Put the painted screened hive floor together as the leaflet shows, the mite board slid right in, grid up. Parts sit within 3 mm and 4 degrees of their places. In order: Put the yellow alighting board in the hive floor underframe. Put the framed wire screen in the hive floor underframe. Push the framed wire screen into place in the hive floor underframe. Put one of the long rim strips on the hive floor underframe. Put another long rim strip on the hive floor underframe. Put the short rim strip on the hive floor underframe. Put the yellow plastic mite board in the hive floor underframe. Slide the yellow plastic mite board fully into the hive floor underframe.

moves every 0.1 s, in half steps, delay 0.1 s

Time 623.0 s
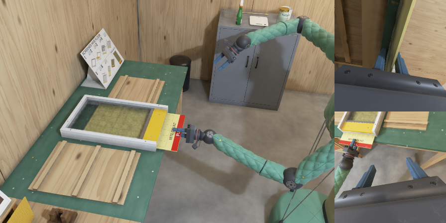C539 R584750681430570484478500598080e734706748 L515811593402499519501400500024e676824517

hold
hold
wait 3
L501494498
hold
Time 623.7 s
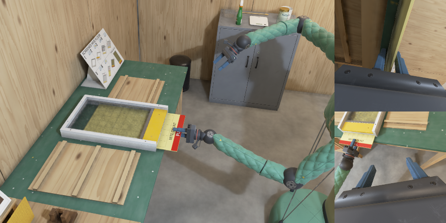C539 R584750681430570484478500597080e734705748 L515810593402499519501400500024e677824517

hold
hold
L507496494499500496500
L516496492497500488500
L531496490497500478500
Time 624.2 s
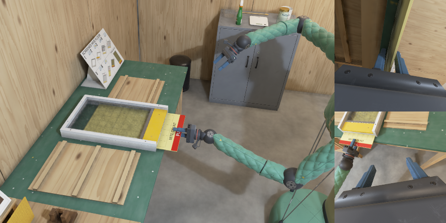C539 R584750681430570484478500597080e734705748 L515810593402500519500400500024e676824516

L540496488495500470500
L543496489494500467500
L541496490493502463500
L535496493493502463500
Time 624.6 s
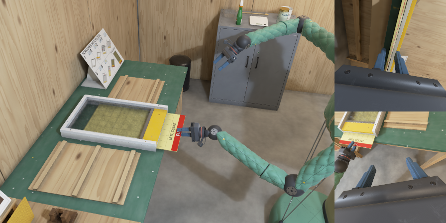C539 R584750681430570484478500597080e734705748 L523810591404519518481402504024e674824504

L529498493493500463500
L525496494493500465500
L521492495494500469490
L511494495496500474500
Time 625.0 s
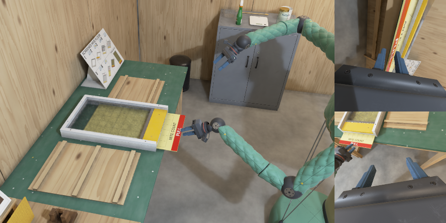C539 R584750681430570484478500597080e735705748 L529810590412545517456411509024e669822501

L498494499497500482476
L482494501498500490500
L472496503499500496500
L462498506
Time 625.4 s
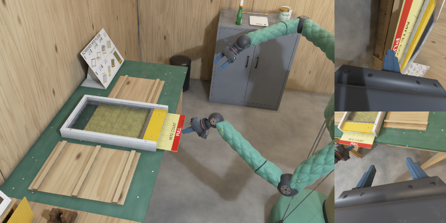C539 R584750681430570484478500598080e735705748 L529809590419557516444418511000e663819503

L454496507
L449498509
L444496508
L446496508
